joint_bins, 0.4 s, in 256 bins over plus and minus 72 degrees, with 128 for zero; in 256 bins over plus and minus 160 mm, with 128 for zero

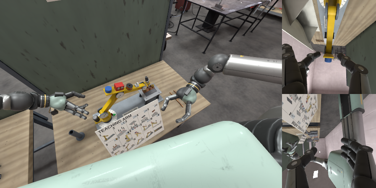R joints 104 84 -121 125 -57 54 -70, 269 -212 384, -43 79 -43, -88 -47 2, 66, tips 0 -43 145, 23 41 147, 0 41 147, -23 41 146. L joints 97 75 -117 114 -30 25 -32, 495 208 335, 18 -75 -64, 97 23 0, 46, tips 0 33 145, 23 -99 132, 0 -31 147, -23 -102 129. Torso joints 933. Base. Camera 122 -20 836, 54 -16 -83, -28 -96 0

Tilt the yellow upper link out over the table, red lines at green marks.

done
